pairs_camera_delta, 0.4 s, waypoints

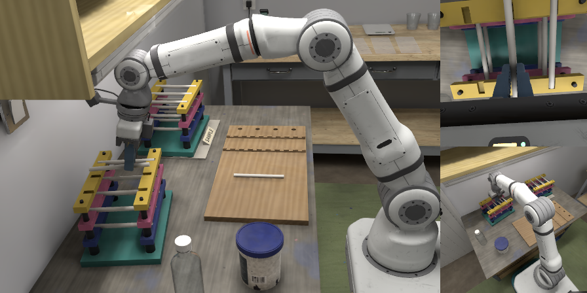R -204 38 1024, -15 86 49, 1 -49 87, 8. Base. Camera 706, -6 -87 -49

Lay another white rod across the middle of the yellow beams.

position x=-1 y=+9 z=+6 grip=-8 | base forward=+0 left=+0 turn_left=+0.0
